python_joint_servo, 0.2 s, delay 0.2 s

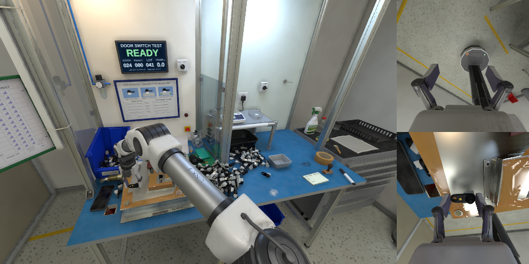R joints 107 15 52 -5 -54 42, 698 -405 129, 0 0 -100, -80 -59 0, 54. L joints 147 0 97 0 -49 0, 565 247 328, 0 0 -100, 0 -100 0, 96. Torso joints 819. Camera 107 -78 758, 47 -74 -48, -84 -53 0
right.servo_j([1.868, 0.267, 0.909, -0.092, -0.945, 0.733])
right.gripper.move(0.054)
left.servo_j([2.565, -0.001, 1.701, 0.000, -0.861, 0.001])
left.gripper.move(0.096)
torso.move(0.819)

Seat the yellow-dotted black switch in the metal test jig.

right.servo_j([1.997, 0.337, 1.040, -0.165, -0.935, 0.236])
right.gripper.move(0.044)
